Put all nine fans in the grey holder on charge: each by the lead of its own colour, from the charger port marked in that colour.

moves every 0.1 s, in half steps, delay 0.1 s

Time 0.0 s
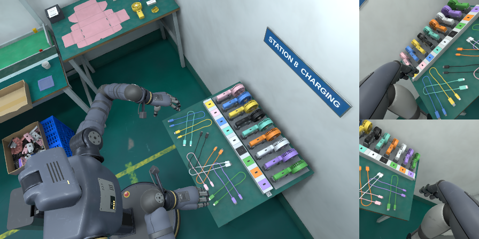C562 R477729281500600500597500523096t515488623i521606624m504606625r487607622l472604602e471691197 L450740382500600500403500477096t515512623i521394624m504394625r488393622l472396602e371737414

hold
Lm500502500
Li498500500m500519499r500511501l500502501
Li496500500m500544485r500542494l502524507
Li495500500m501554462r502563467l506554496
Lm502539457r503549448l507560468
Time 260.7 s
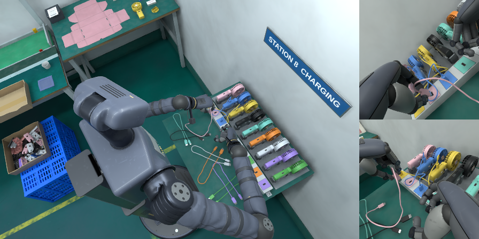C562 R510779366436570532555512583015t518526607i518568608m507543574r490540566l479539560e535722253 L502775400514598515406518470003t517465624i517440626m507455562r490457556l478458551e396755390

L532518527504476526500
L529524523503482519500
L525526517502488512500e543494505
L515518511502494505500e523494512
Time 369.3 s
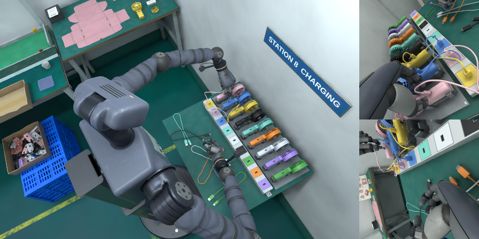C562 R494777358430491571539578549012t517528606i518566608m506543574r490540566l478539559e526728240 L525780434504600502455500589017t515470624i524437626m506438625r490460566l479461560e447706430

Lt500496500i499504500m500504500
Li500505500m500504500
Lt500496500i500505500m500505500
Lt500498500i500501500m500504500
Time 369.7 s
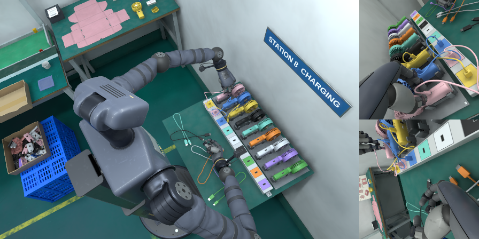C562 R494777358430491571539578549012t517528606i518566608m506543574r490540566l478539559e526728240 L525780434504600502455500589005t515464624i524444626m506444625r490460566l479461560e447706430

Li499502499m500500499
Lt501492497i499504498m500501498r500500498l500500498
Lt501487496i499507498m500503498r500500497l501500497
Lt501490497i499506498r500500497
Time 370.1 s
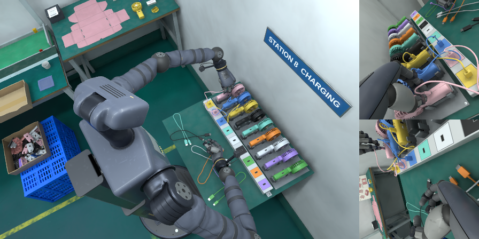C562 R494777358430491571539578549012t517528606i518566608m506543574r490540566l478539559e526728240 L525780434504600502455500589002t515463624i524446625m506447624r490460566l479461560e447706430

Lr500500497l501499497
Li498507498r500500497
Lt501491497m500501500r500500497l500500498
Lr500500497l500500498
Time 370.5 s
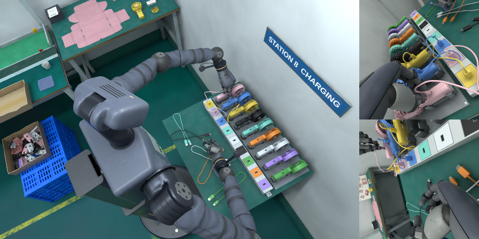C562 R494777358430491571539578549012t517528606i518566608m506543574r490540566l478539559e526728240 L525780434504600502455500589000t515461624i524445626m506450623r490460562l479460556e447706430

hold
Lr500499497l500499498
hold
hold
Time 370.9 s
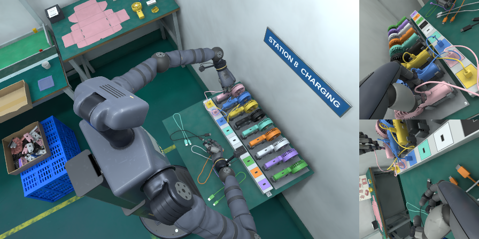C562 R494777358430491571539578549012t517528606i518566608m506543574r490540566l478539559e526728240 L525780434504600502455500589000t515461624i524445626m506450623r491459558l479460553e447706430

Li499508497m500501500r499499499l500499498
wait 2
Lt501490497r500499499
Lt501488496i497508497m500502499
L498502499t501487496i497509497r500499499
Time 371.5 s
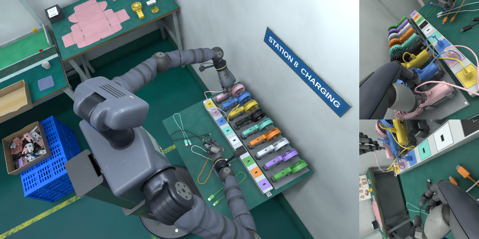C562 R494777358430491571539578549012t517528606i518566608m506543574r490540566l478539559e526728240 L525780434504600502455500589000t515462624i525446626m506451623r490458556l478459551e447706430

Lt501486495
Lm499502499
Li497510496
hold
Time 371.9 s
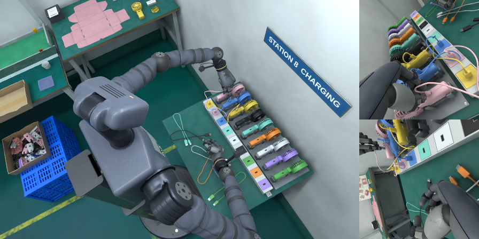C562 R494777358430491571539578549012t517528606i518566608m506543574r490540566l478539559e526728240 L525780434504600502455500589000t515461624i525445626m506452623r490457556l478459551e447706430

hold
L500500500t501493497i499504498m501496501r500501502l500501501
L500498500t501506500i500493500m501486503r500502506l501501503
L499496502t500515500i501486499m501480502l501502507
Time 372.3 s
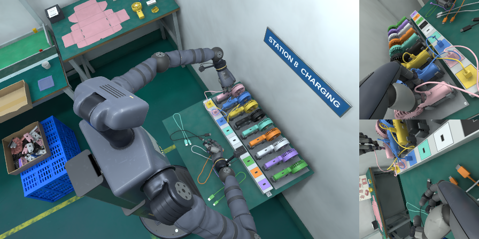C562 R494777358430491571539578549012t517528606i518566608m506543574r490540566l478539559e526728240 L525780434504600502455500589000t515461624i524445626m506451623r490458556l478459551e447706430

L498492504502500501500t500516501i500486499m500481502l500501505
L497492507506496502500t500510501m500490501r500500502
L494494508509492504500i499497500m500497500r500500502l500500502
L494496508r500500502
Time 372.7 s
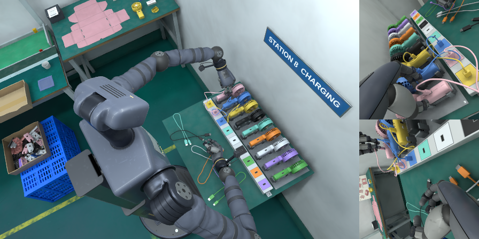C562 R494777358430491571539578549012t517528606i518566608m506543574r490540566l478539559e526728240 L525779435503600504454498589031t515476624i524430625m506430626r490459562l478461557e446705431

L495500511r500500502
L495502511r500500502l501500501
L494502508r500500502
L494500510
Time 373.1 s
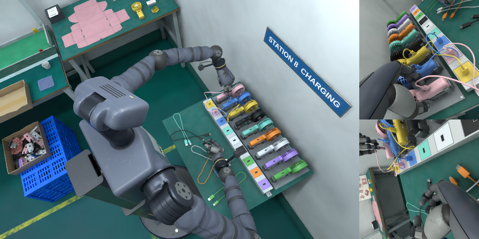C562 R494777358430491571539578549012t517528606i518566608m506543574r490540566l478539559e526728240 L524779437502600507452495588032t515477625i524430625m506430625r490460565l479461559e445704432

L494500510
hold
L499500502
hold
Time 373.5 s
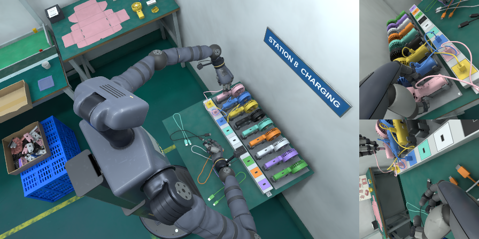C562 R494777358430491571539578549012t517528606i518566608m506543574r490540566l478539559e526728240 L522779439502600507452495588032t515477625i524430625m506430625r490460566l479461559e444704432

hold
hold
hold
L502500496t500494500i500505500m500505500
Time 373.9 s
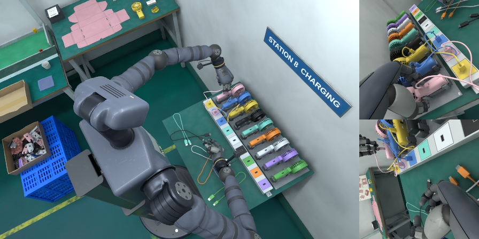C562 R494777358430491571539578549012t517528606i518566608m506543574r490540566l478539559e526728240 L523779439502600507452495588032t515477625i524430625m506430625r490460566l479461559e444704432

L504500491e504492502
L505500489t500494500i500505500m500505500
L504500491t500495500i500505500m500505500
L502500490t500499499i500501500m500501500
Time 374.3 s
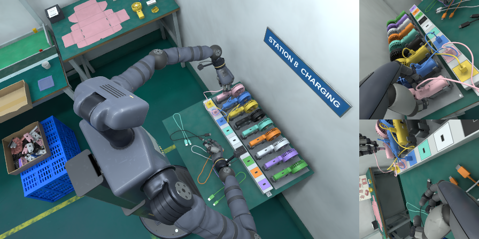C562 R494777358430491571539578549012t517528606i518566608m506543574r490540566l478539559e526728240 L523779437502600507452495588021t515471625i524435625m506435625r490460566l479461559e445703432

L502500490t501486495i499507498m500507497r500500499l500500499
L502500490t500498500i500502500m500502500r500501500l500500501
L504500491t501487496i499506498m499506498r500500499l500500499
L502500494t503475488i498513495m499512494r500500497l500500498
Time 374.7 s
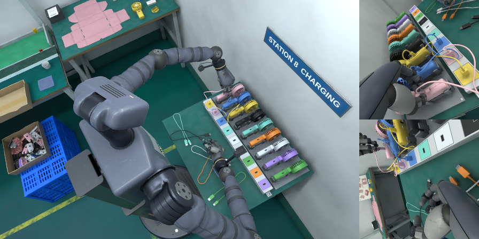C562 R494777358430491571539578549012t517528606i518566608m506543574r490540566l478539559e526728240 L524779435502600507452495588006t516462622i523441624m506441624r490460565l479461559e444703432

Lt499506502i501498501m500498501r500500501l500500501
Lt499515505r500500502
Lt498519506i501494503m501491505
Lt499506502i501495502m500497502
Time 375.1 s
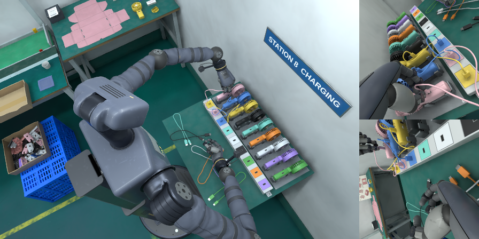C562 R494777358430491571539578549012t517528606i518566608m506543574r490540566l478539559e526728240 L524778434502600507452495588005t515462623i523442624m506442624r490460566l479461560e444703432

Lt500499500m500499501
hold
hold
hold
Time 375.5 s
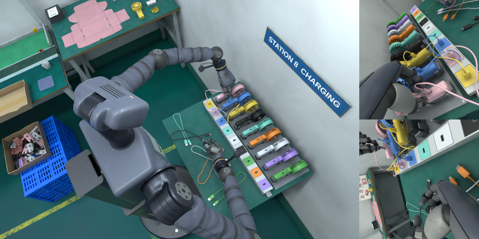C562 R494777358430491571539578549012t517528606i518566608m506543574r490540566l478539559e526728240 L524778434502600507452495588014t515468625i524437626m506440625r490460566l479461560e444703432

L499504502i499501499
L498506504
L498508504i499502499
L497508503
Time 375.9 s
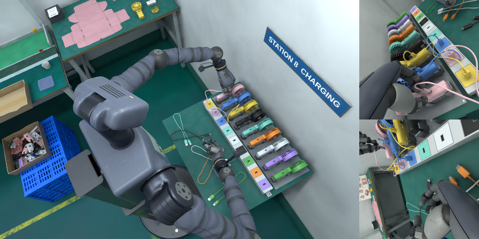C562 R494777358430491571539578549012t517528606i518566608m506543574r490540566l478539559e526728240 L524778435502600507452495588013t515467625i524438626m506440625r490460566l479461560e445703432

L495510502m501497501
hold
L492510503i500501500
L492510503m501495502
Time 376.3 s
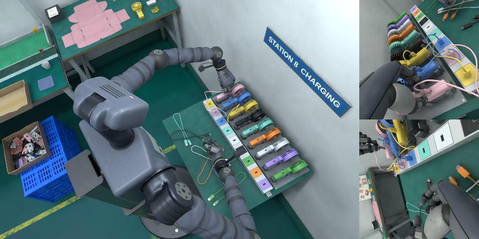C562 R494777358430491571539578549012t517528606i518566608m506543574r490540566l478539559e526728240 L524779435503600507452495588012t515467625i523439625m506442624r490460566l479461560e445704432

L493510501i500501500
L494510500m501494503
Lm500493504
Lm500492505
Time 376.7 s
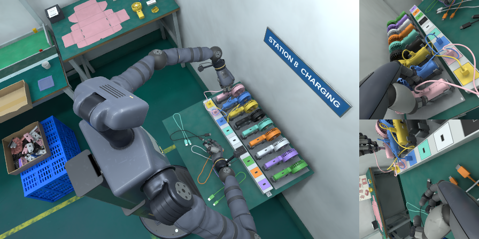C562 R494777358430491571539578549012t517528606i518566608m506543574r490540566l478539559e526728240 L524779436503600507452495588011t515467625i523439625m507443623r490460566l479461560e444704432

Lm500491505
Lm501490505
Lm501489505
L496510498501500503500
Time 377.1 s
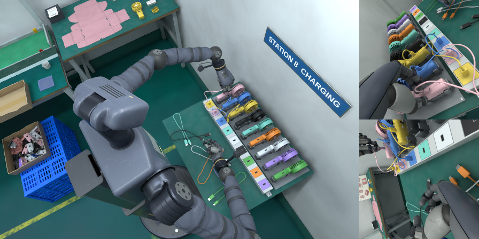C562 R494777358430491571539578549012t517528606i518566608m506543574r490540566l478539559e526728240 L524779436503600507452495588011t515467625i523440625m506443624r490460566l479461560e444704432

L497508497501496503500m501488505
L497508497499492502500m501488505
L495508496499488502500m501488505
L493508495499484502500
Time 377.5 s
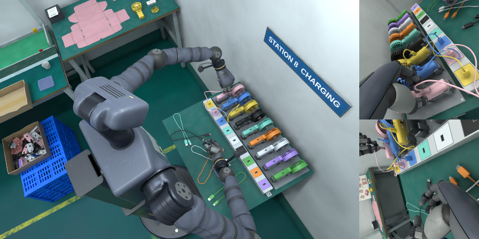C562 R494777358430491571539578549012t517528606i518566608m506543574r490540566l478539559e526728240 L524779435502600507449495586012t515467625i524439626m506440625r490460566l479461560e443703433

L494510493501482503500i500501500
L494512493501484503500
L493512497499488502500m500494502
L494512500499492502500m500496502
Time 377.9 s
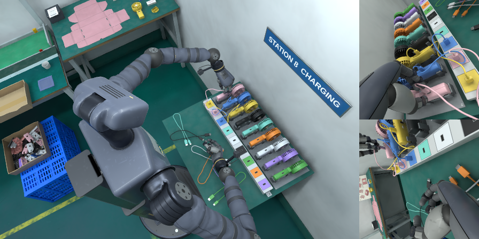C562 R494777358430491571539578549012t517528606i518566608m506543574r490540566l478539559e526728240 L523778434501600508439495579015t515467625i524439626m507434627r490460566l479461560e439703435

Lm500505498
Lm500508497
Lm500507497
hold
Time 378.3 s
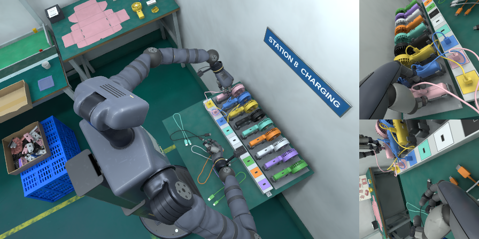C562 R494777358430491571539578549012t517528606i518566608m506543574r490540566l478539559e526728240 L523780434500600507436495577015t515467625i524440626m507435627r490460566l479461560e438703436

hold
hold
hold
hold
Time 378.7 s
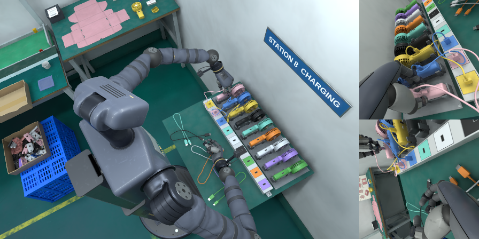C562 R494777358430491571539578549012t517528606i518566608m506543574r490540566l478539559e526728240 L523780434500600507436495577013t515467625i524440626m507438626r490460566l479461560e438703436

hold
Lt500504500i500496500m499497500
hold
Lm500497500
hold
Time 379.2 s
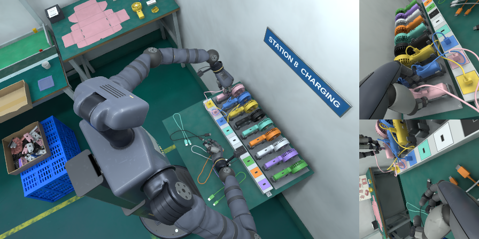C562 R494777358430491571539578549012t517528606i518566608m506543574r490540566l478539559e526728240 L523780434500600507436495577018t515470625i524437626m506436626r490460566l479461560e438703436

Li500499500
hold
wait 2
L500490500
L502476501
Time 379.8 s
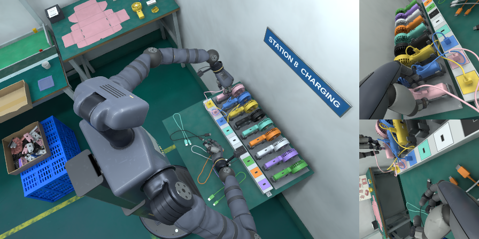C562 R494777358430491571539578549012t517528606i518566608m506543574r490540566l478539559e526728240 L523780434500600507436495577021t515471625i524435626m507435626r490460566l479461560e438703436

L504464502498508499500
L506460500495520502500
L509462499490528502500
L507466499490530502500
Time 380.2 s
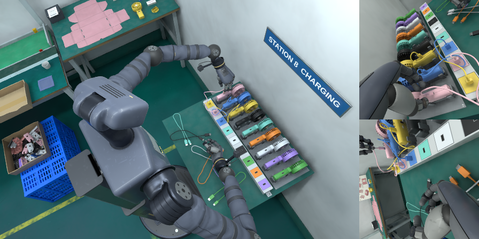C562 R494777358430491571539578549012t517528606i518566608m506543574r490540566l478539559e526728240 L524772434500600505444496583021t515471625i524435626m507435626r490460566l479461560e439701436

L504476500493522501500
hold
hold
L498500499500500500500
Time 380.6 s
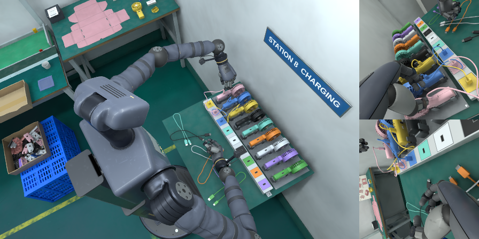C562 R494777358430491571539578549012t517528606i518566608m506543574r490540566l478539559e526728240 L524768434500600500455500589021t515471625i524435626m507435626r490460566l479461560e445700433

L500500500t500502500i500497501m500501499
Lt500511501i499487502m499510492
Lt500526502i497473502m499521474
Lt500534499i495467498m500520459
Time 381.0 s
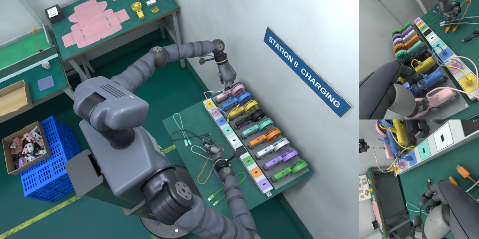C562 R494777358430491571539578549012t517528606i518566608m506543574r490540566l478539559e526728240 L524768434500600500455500589029t515478626i523426628m506443619r490460566l479461560e445700433

Lt500529496i494475495m501508463
Li494487496m501501481
Lm500500494
Lm500500496
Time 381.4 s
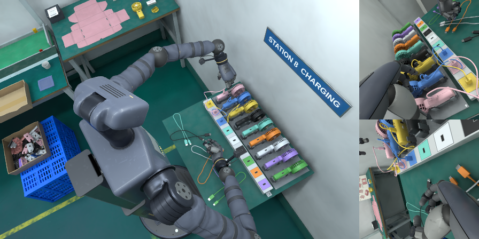C562 R494777358430491571539578549012t517528606i518566608m506543574r490540566l478539559e526728240 L524768434500600500455500589070t515511623i516395624m506457578r490460566l479461560e445700433

Lt500498501
Lt500486502i500509502m500499498
Lt500484502i500511502
Lt500488501i500512501
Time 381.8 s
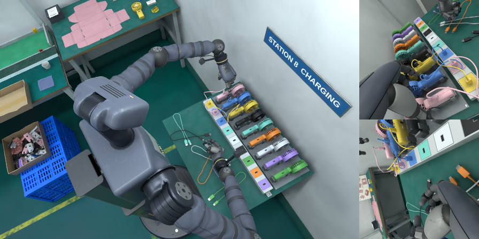C562 R494777358430491571539578549012t517528606i518566608m506543574r490540566l478539559e526728240 L524768434500600500455500589062t515505624i515400625m506457574r490460566l479461560e445700433

Lt500495500i500511500
Li500510500
Lt500498498i500511500
Lt500493499i500511500
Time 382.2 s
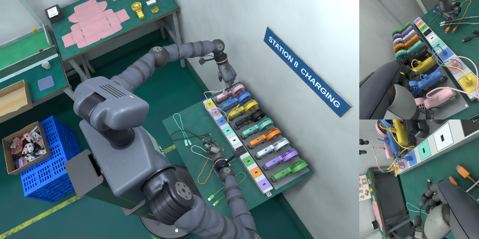C562 R494777358430491571539578549012t517528606i518566608m506543574r490540566l478539559e526728240 L524768434500600500455500589046t515496625i515415626m506456575r490460566l479461560e445700433

Lt500490500i500511500
Lt500489500i500512500
Lt500490500i500513500
Lt500491500i500507500
